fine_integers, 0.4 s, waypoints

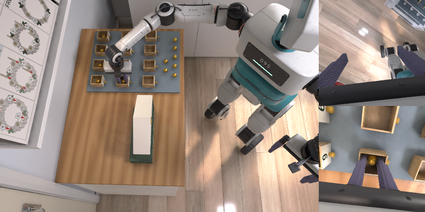R 548 -487 879, 0 0 -100, -74 67 0, 27. L 376 315 1184, 0 0 -100, 0 -100 0, 128. Base. Camera 801 175 2126, -23 -31 -92, -76 65 -3
54837,-48665,87867,12770,-28703,-35,2720,37646,31476,118364,-31415,-26,-13,12800,0,0,0

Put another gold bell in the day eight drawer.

54837,-48673,90090,12765,-28714,-20,2720,37650,31475,118362,-31416,-26,-12,12800,-1,-2,1
